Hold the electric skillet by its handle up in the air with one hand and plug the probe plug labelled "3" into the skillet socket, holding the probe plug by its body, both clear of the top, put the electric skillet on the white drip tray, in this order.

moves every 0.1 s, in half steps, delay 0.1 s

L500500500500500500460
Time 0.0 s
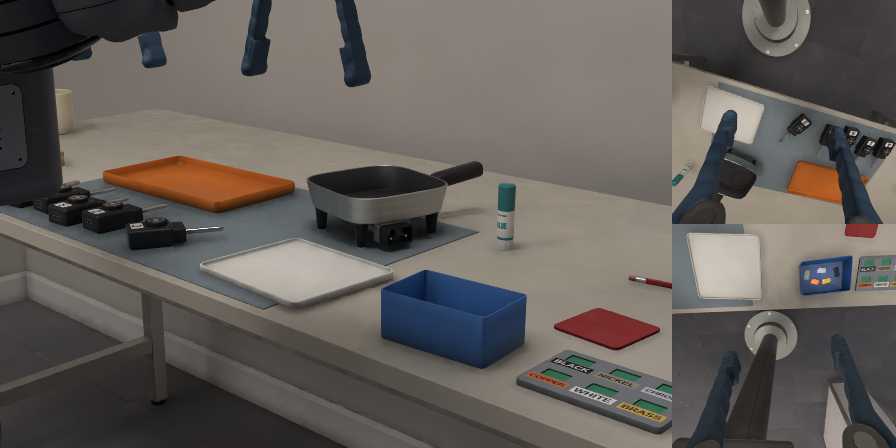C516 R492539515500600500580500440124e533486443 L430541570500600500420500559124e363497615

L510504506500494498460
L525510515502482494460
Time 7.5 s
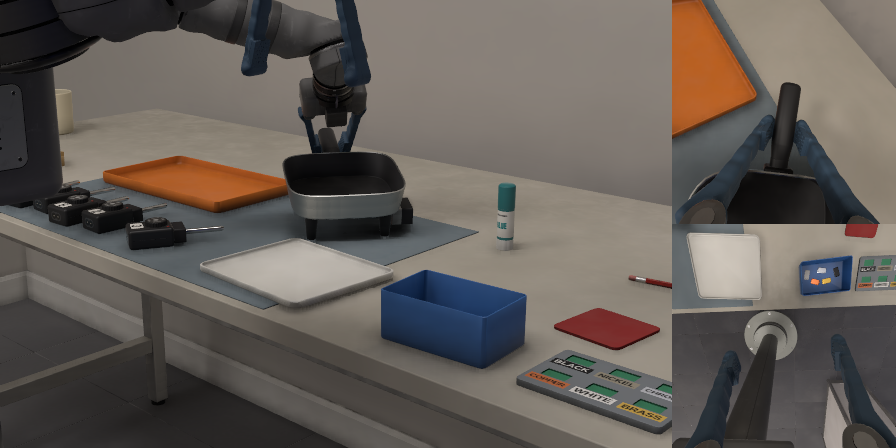C516 R492539515500600500580500440124e533486444 L496590661494575566598493517027e423518595

L451498480480458495500
L455500478478460493500
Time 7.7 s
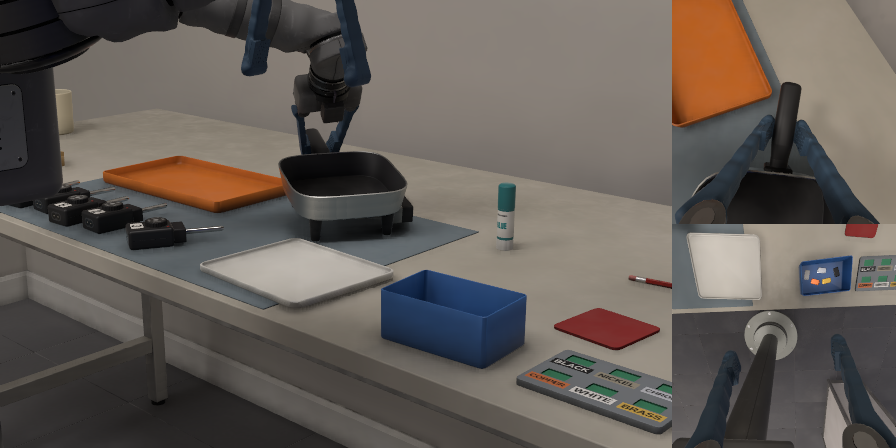C516 R492539515500600500580500440124e533486443 L491590660487579560595493529027e423516595

L459498476478460491500
L461498472476460489500
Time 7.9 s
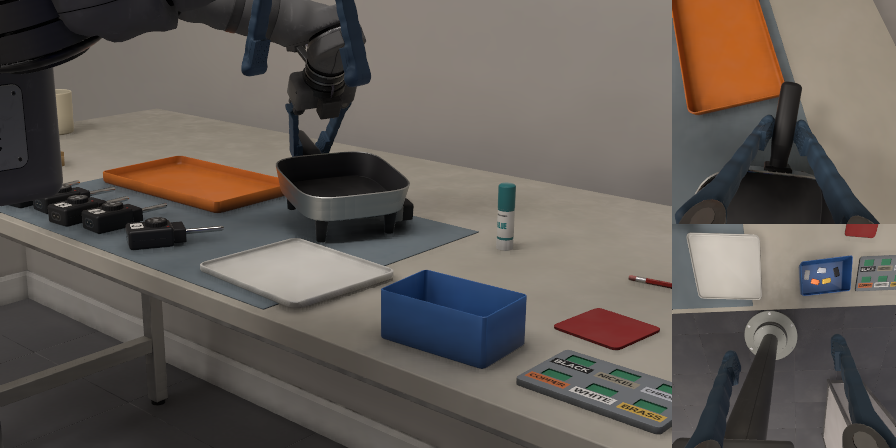C516 R492539515500600500580500440124e533486443 L487590658483583554591493541027e423516595

L465498471476462487500
L467498469478462487500
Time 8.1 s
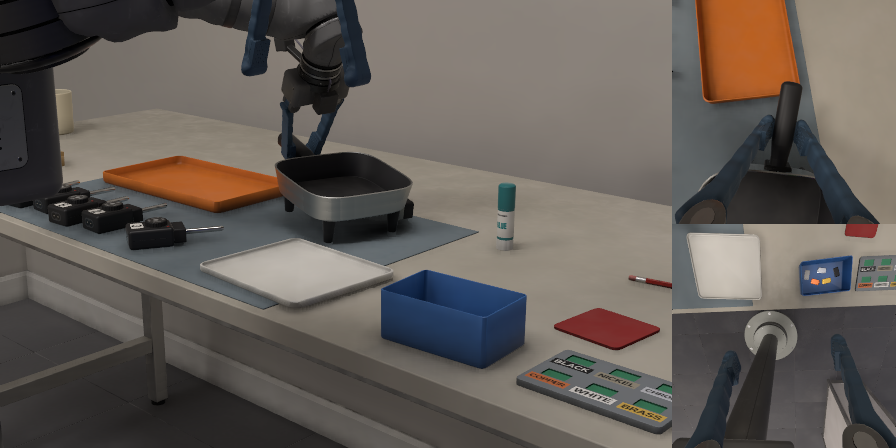C516 R492539515500600500580500440124e533486443 L484590655480587546585493552027e422515596

L473500465479462485500
L477498461481462485500
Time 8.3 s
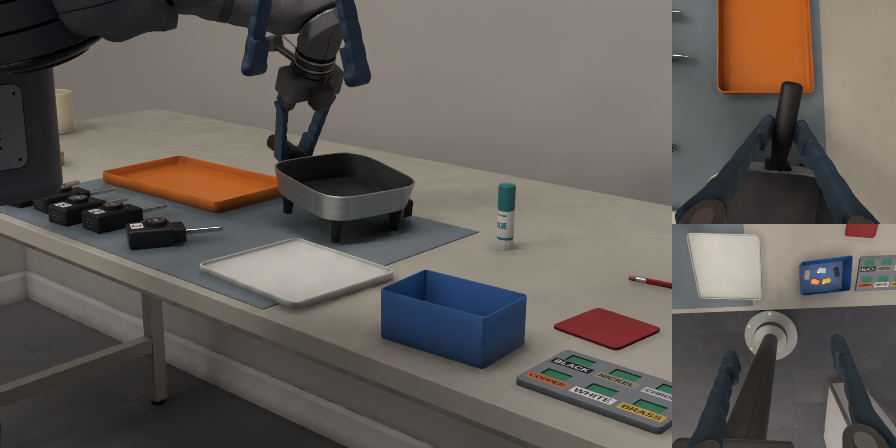C516 R492539515500600500580500440124e533486443 L481591652479590538579493561027e419514598

L482498459481462483500
L484498457483460483500
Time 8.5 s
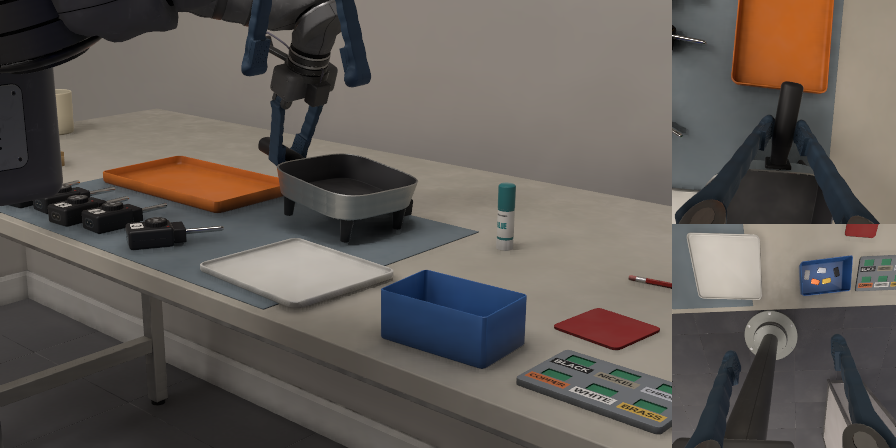C516 R492539515500600500580500440124e533486443 L479591649479593531571493570027e417514600

L490500456483460481500
L494500454485460481500
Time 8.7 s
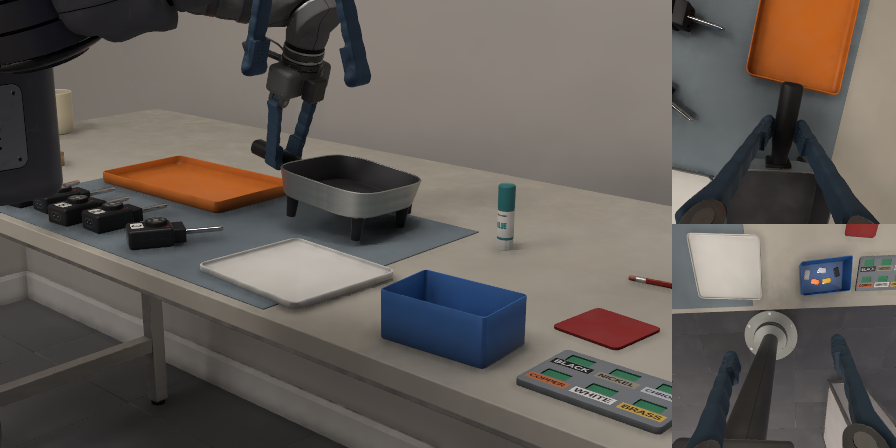C516 R492539515500600500580500440124e533486443 L478591645480595524562493578027e414513602

L500500452487460479500
L506498450489460480500
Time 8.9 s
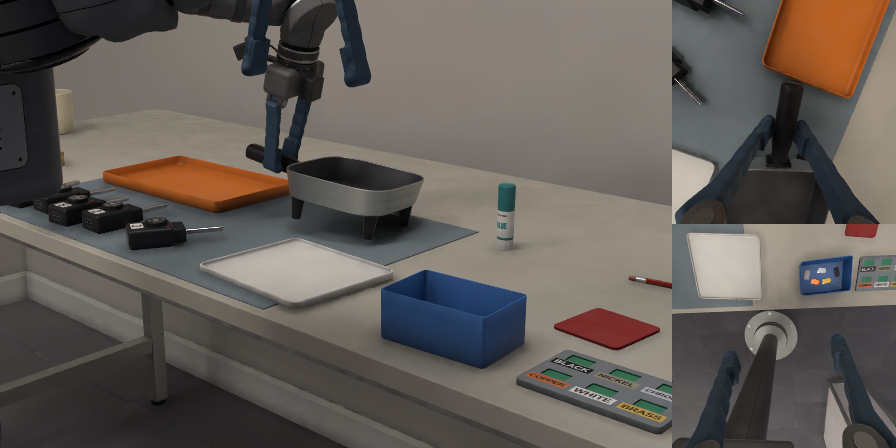C516 R492539515500600500580500440124e533486443 L477591641483597518551493586027e411514603

L510498448489460480500
L514502449491462480500
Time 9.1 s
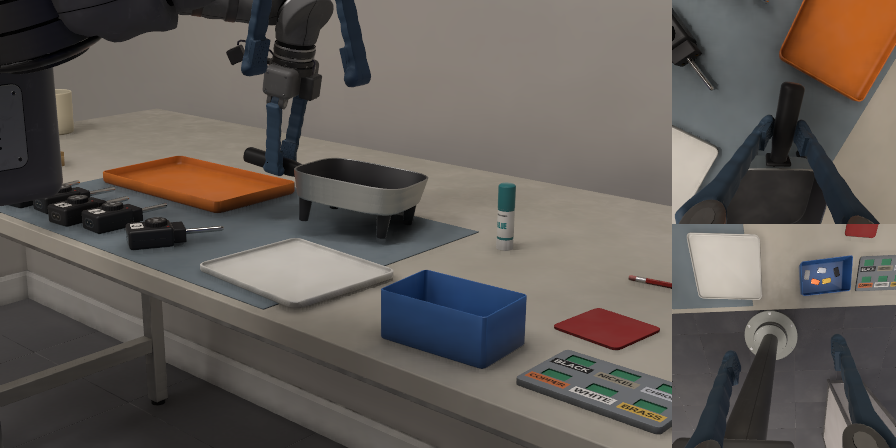C516 R492539515500600500580500440124e533486443 L478591637486598514540492591027e408514605

L518510451491462478500
L518518453493462478500
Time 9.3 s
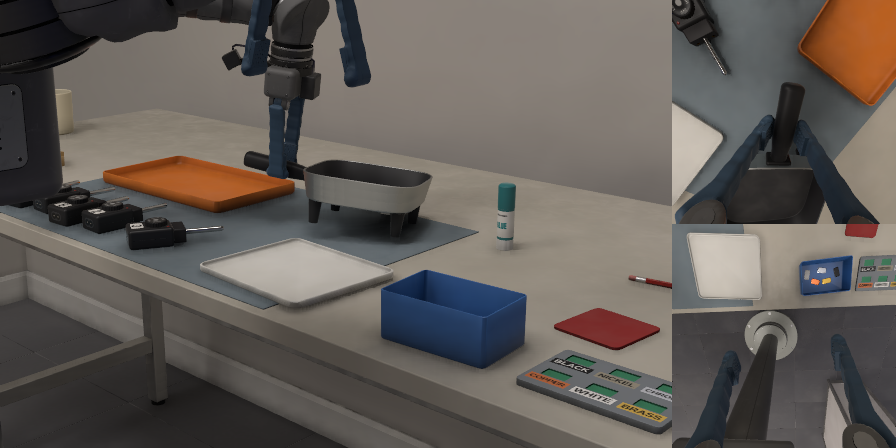C516 R492539515500600500580500440124e533486443 L479592632491599511528492596027e405516606

L514528458495466482500
L507536466497472486500
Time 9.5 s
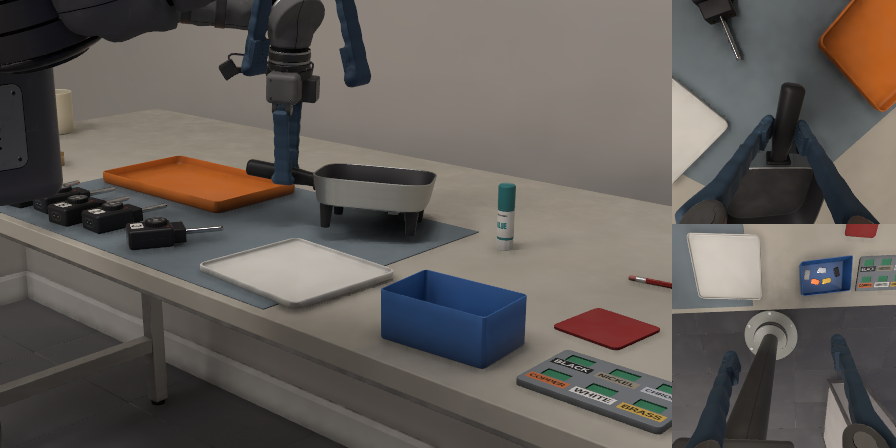C516 R492539515500600500580500440124e533486443 L481594628496600509516492598027e402518607

L501536478496482492500
L496534492496490496528
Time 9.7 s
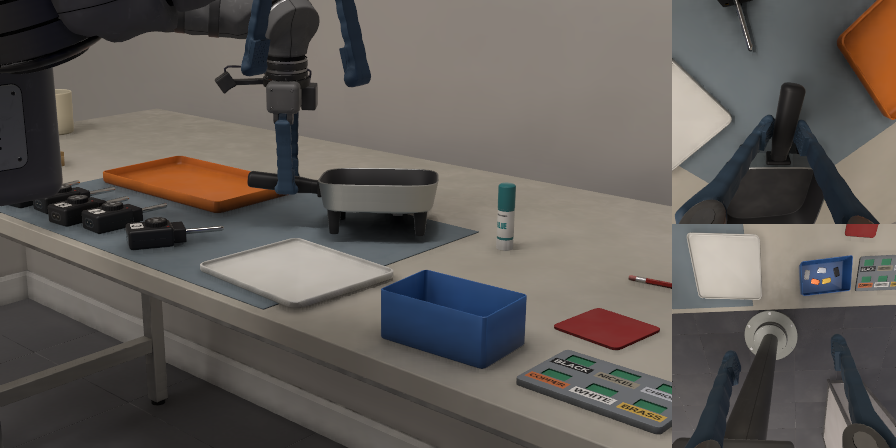C516 R492539515500600500580500440124e533486443 L481597625500600508508492599027e400521608

L496526502
hold
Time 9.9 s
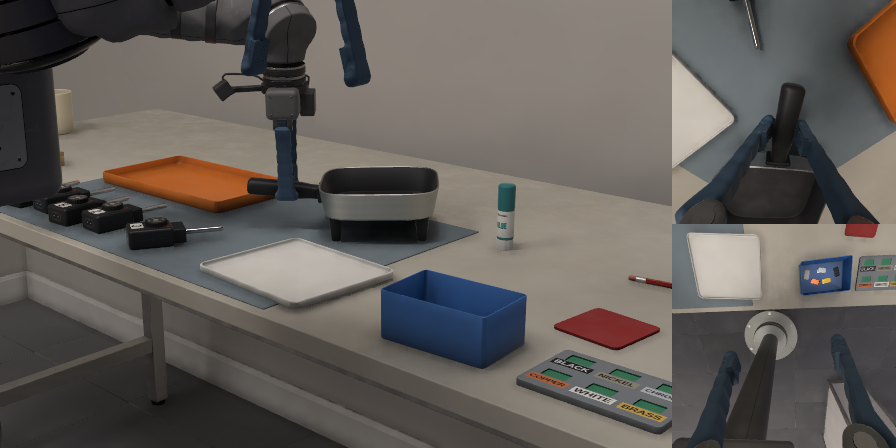C516 R492539515500600500580500440124e533486443 L481599624501600508506492600027e399523608

hold
L500504498
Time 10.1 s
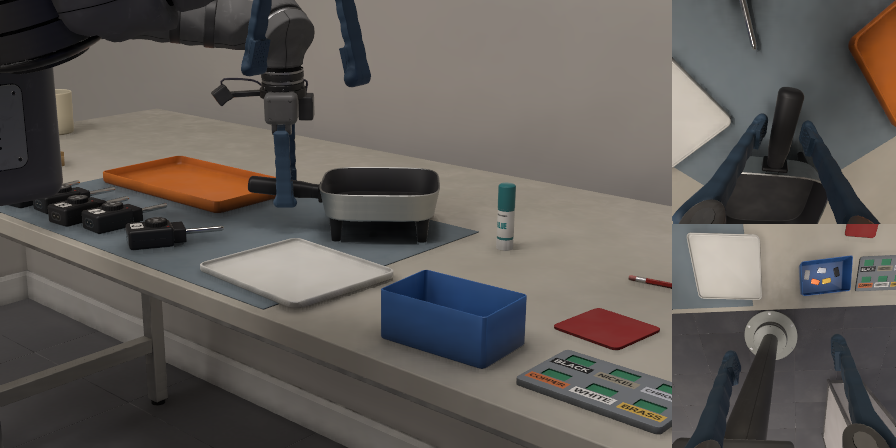C516 R492539515500600500580500440124e533486443 L481601625501600507505493600055e398524608

hold
hold
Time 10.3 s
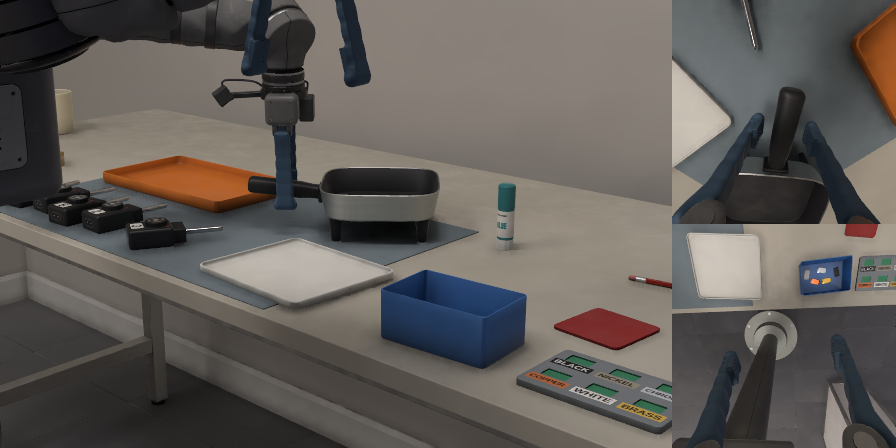C516 R492539515500600500580500440124e533486443 L481601625501600507505493600055e399525608

hold
hold
R499506520508508504460 L500490500500500500513
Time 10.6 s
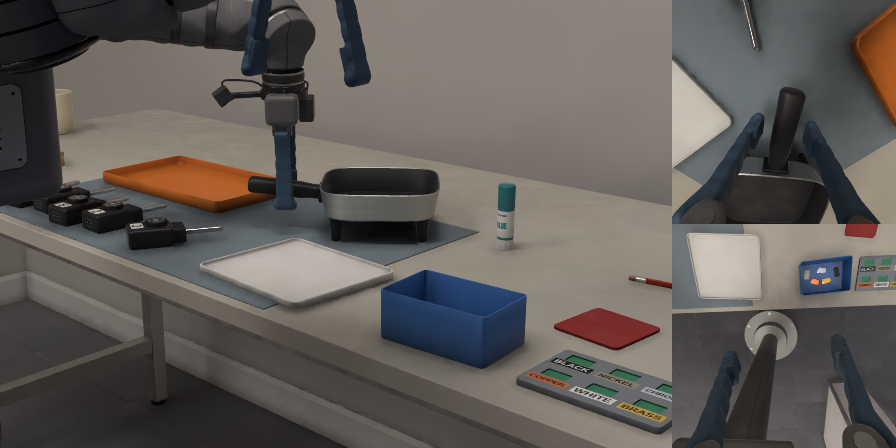C516 R492539515500600500580500440124e533486443 L481601625501600507505493600055e399525608

R500514542516518509460 L500478498
R501524574527530519460 L500462496
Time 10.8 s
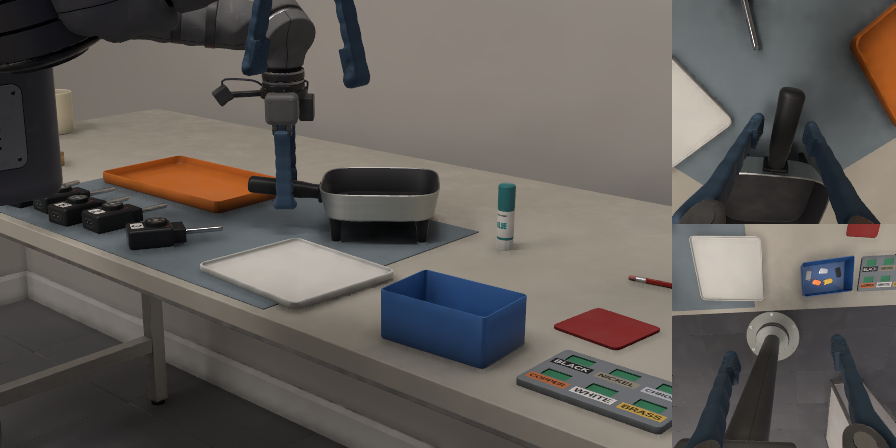C516 R492540517499600502579503438124e533487444 L481600625501600507505493600055e399524608

R500532598537540525500 L496450496
R496538612545548530460 L486438491500498502500
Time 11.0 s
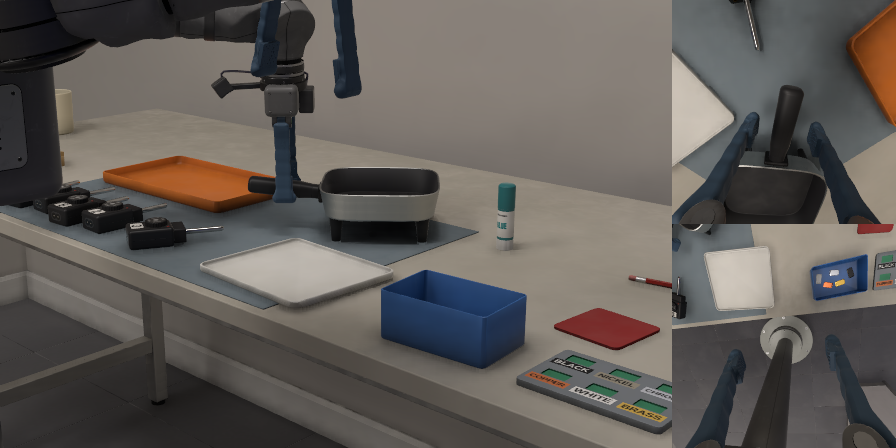C516 R492542524493599511572512432098e534491444 L481597624501600507505493600068e398523608

R491540618547554532470 L472432487500496502500
R488542616549556532500 L453440480498492502500
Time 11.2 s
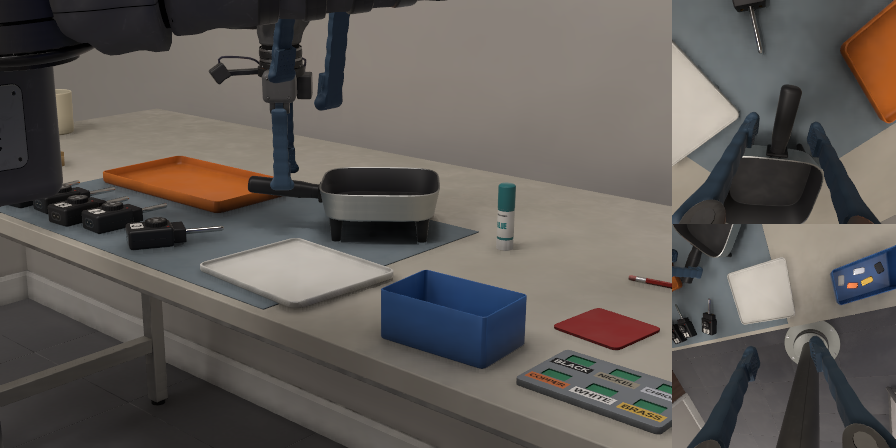C516 R491545534487596525559528424065e535500445 L479591624500600507504493600068e397520609

R486542614551556532500 L437454476496488502500
R480544609553554532500e486636495 L425472473496486504500
